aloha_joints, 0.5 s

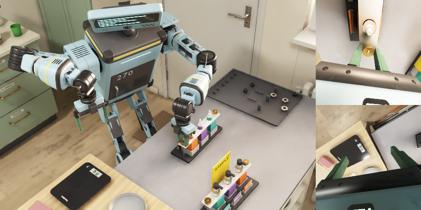R joints 9 125 25 116 123 -80 35, 403 -362 324, 0 0 -100, 0 100 0, 110. L joints 112 5 -96 69 -91 83 161, 554 -9 117, 1 -1 -100, 99 12 1, 31. Torso joints 427. Base. Camera 1574 -738 1362, -67 40 -63, 55 83 -6
[1.947, 0.094, -1.675, 1.210, -1.586, 1.441, 2.812, 0.28, 0.152, 2.179, 0.429, 2.020, 2.138, -1.405, 0.617, 1.00, 0.427, 0.000, 0.000, 0.000]

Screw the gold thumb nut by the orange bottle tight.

[1.944, 0.097, -1.671, 1.217, -1.592, 1.440, 1.995, 0.00, 0.152, 2.178, 0.429, 2.020, 2.138, -1.405, 0.618, 1.00, 0.427, 0.000, 0.000, 0.000]
